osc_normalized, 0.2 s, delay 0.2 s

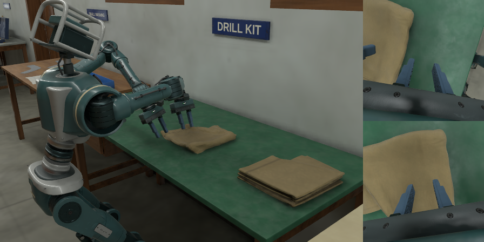R 543 -44 883, -1 -38 -93, -100 1 1, 38. L 397 -43 885, 24 -36 -90, -97 -8 -22, 38. Base. Camera -422 -1366 1519, 54 77 -35, 81 -59 -4

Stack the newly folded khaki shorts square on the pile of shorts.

[0.000, 0.000, 0.000, 0.000, 0.000, 0.000, 0.30, -0.001, 0.002, 0.002, 0.005, 0.012, 0.000, 0.31, 0.004, 0.001, 0.000]
